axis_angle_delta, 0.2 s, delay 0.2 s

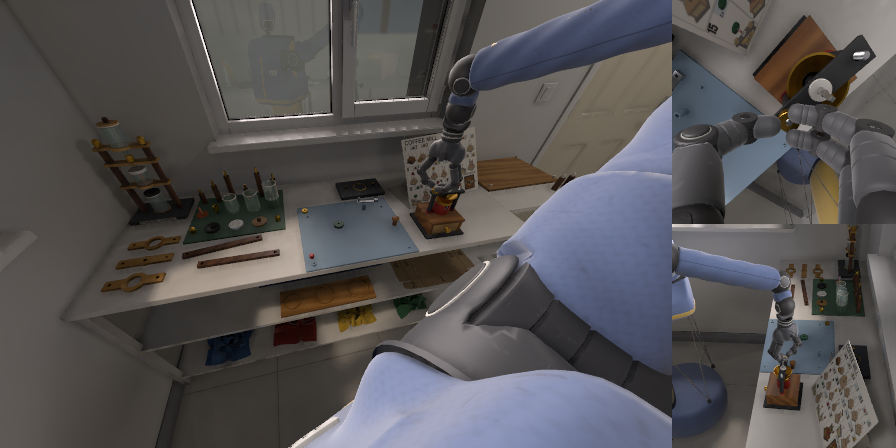R 418 -794 183, -1 0 -100, -98 -19 1, 6, tips 0 -15 159, 15 13 160, -15 13 161. Base. Camera 117 -63 629, 57 -48 -66, -65 -76 0

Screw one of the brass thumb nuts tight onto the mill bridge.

position: -0.1 -0.1 -0.7; rotation: 0.00 -0.02 -1.00 31.7; thumb: 0.0 0.0 0.0; index: 0.0 0.0 -0.1; middle: 0.0 0.0 0.0
base: 0.0 0.0 0.0
